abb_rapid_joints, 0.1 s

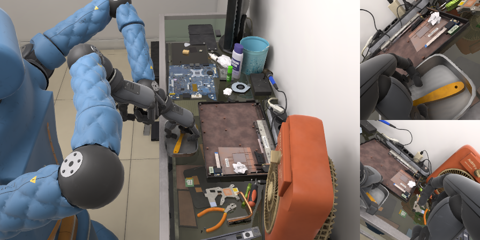R joints 130 8 -84 113 84 -98 104, 429 44 238, 0 0 -100, 100 0 0, 20, tips 17 21 108, 26 72 109, 6 44 75, -13 40 67. L joints -51 141 44 124 47 -53 100, 536 181 11, 0 0 -100, -100 7 0, 17, tips 17 -23 108, 26 -69 109, 6 -44 75, -13 -40 66. Torso joints 230. Camera 500 -556 823, 3 71 -70, 100 -5 0
T_ROB_R: MoveAbsJ [130.0,8.0,-83.6,112.8,84.2,-98.1,103.8], vmax, fine, tool0;
T_ROB_R: g_MoveTo 20.0;
T_ROB_R: Set_thumb [17.1,21.3,107.8];
T_ROB_R: Set_index [26.2,71.6,108.6];
T_ROB_R: Set_middle [5.6,44.0,75.3];
T_ROB_R: Set_ring [-13.1,40.2,66.8];
T_ROB_L: MoveAbsJ [-51.5,141.3,44.4,124.0,47.4,-53.0,99.5], vmax, fine, tool0;
T_ROB_L: g_MoveTo 16.8;
T_ROB_L: Set_thumb [17.0,-23.2,107.8];
T_ROB_L: Set_index [26.0,-69.3,109.2];
T_ROB_L: Set_middle [5.6,-43.7,74.8];
T_ROB_L: Set_ring [-13.1,-40.3,66.3];
Set_torso [229.6];

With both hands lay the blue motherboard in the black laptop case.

T_ROB_R: g_MoveTo 20.4;
T_ROB_R: Set_thumb [17.7,20.7,107.0];
T_ROB_R: Set_index [26.7,71.8,108.6];
T_ROB_R: Set_middle [5.6,44.0,75.4];
T_ROB_R: Set_ring [-13.1,40.2,67.1];
T_ROB_L: MoveAbsJ [-47.6,140.8,44.7,124.9,52.0,-52.9,96.9], vmax, fine, tool0;
T_ROB_L: g_MoveTo 28.2;
T_ROB_L: Set_thumb [17.0,-15.2,108.8];
T_ROB_L: Set_index [26.6,-77.0,109.2];
T_ROB_L: Set_middle [5.6,-43.7,74.9];
T_ROB_L: Set_ring [-13.3,-40.4,66.0];
